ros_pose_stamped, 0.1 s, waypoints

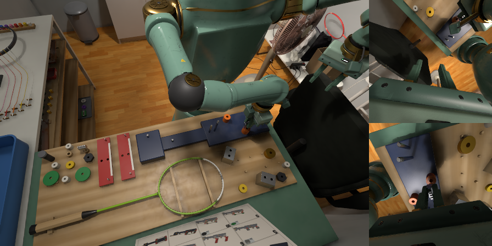R 394 31 106, 2 -1 -100, 100 -1 2, 13. L 402 218 303, 0 1 -100, -87 -50 -1, 42. Base. Camera 658 -339 733, -46 16 -87, 28 96 3
right_pose: {position: {x: 0.3942, y: 0.0314, z: 0.1055}, orientation: {x: 0.712, y: 0.703, z: 0.002, w: 0.009}}
right_gripper: {position: 0.0129}
left_pose: {position: {x: 0.4022, y: 0.2179, z: 0.3026}, orientation: {x: -0.866, y: 0.499, z: 0.002, w: 0.004}}
left_gripper: {position: 0.0423}
base: {forward: 0.0000, left: 0.0000, turn_left: 0.000}

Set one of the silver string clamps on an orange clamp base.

right_pose: {position: {x: 0.3940, y: 0.0350, z: 0.1031}, orientation: {x: 0.712, y: 0.702, z: 0.000, w: 0.000}}
right_gripper: {position: 0.0000}
left_pose: {position: {x: 0.4022, y: 0.2175, z: 0.3023}, orientation: {x: -0.867, y: 0.499, z: 0.002, w: 0.002}}
base: {forward: 0.0000, left: 0.0002, turn_left: 0.000}
